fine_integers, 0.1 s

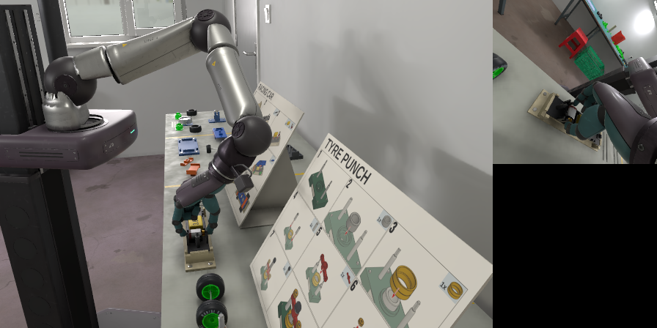R 394 -174 50, -8 18 -98, -95 -30 2, 23, tips 15 20 124, 15 74 126, 6 43 72, -10 42 63, -21 40 57. Base. Camera 631 -906 482, -16 92 -35, 99 16 -3
39444,-17410,4984,-24417,17977,2636,2331,1485,2016,12430,1516,7370,12551,636,4322,7249,-979,4181,6290,-2121,3963,5716,0,0,0

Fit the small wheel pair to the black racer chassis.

39434,-17455,7142,-24419,17974,2631,2369,1438,1998,12432,1516,7366,12549,635,4312,7299,-981,4119,6443,-2116,3958,5851,-12,1,0
